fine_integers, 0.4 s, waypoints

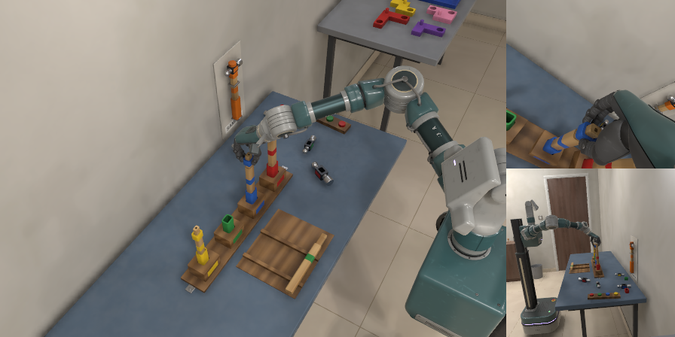R 684 -140 254, 2 -1 -100, 100 -1 2, 21, tips 15 29 124, 24 64 125, 7 64 125, -10 43 56, -22 42 51. Base. Camera 95 647 1304, 39 -54 -74, -83 -55 -4
68399,-14020,25375,22156,21997,59,2052,1493,2852,12401,2393,6362,12517,653,6447,12507,-1015,4254,5606,-2180,4185,5101,0,0,0

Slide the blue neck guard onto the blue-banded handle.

68408,-14018,24403,22153,22000,69,585,1590,4552,11903,2277,5441,12231,607,5706,12211,-1029,4282,5600,-2123,4143,5175,87,63,6
